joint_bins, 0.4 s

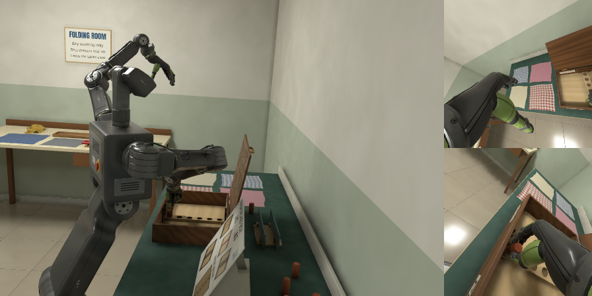R joints 85 -14 -118 92 48 -43 70, 311 226 69, -5 -2 -100, 48 88 -4, 17, tips 16 30 124, 24 62 125, 6 64 125, -10 43 56, -22 42 51. L joints 9 126 28 71 121 -95 0, 346 478 634, 0 0 -100, -100 0 0, 96, tips 15 12 123, 21 -106 124, 4 -106 125, -13 -107 122, -28 -104 102. Torso joints 477. Base. Camera -328 -1369 777, 48 85 -23, 88 -48 6

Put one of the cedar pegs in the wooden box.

118 132 135 127 125 122 118 6 128 128 128 128 128 128 128 128 128 128 128 128 128 128 128 126 130 129 125 129 127 127 255 128 128 128 128 128 128 128 128 128 128 128 128 128 128 128 126 128 128 128
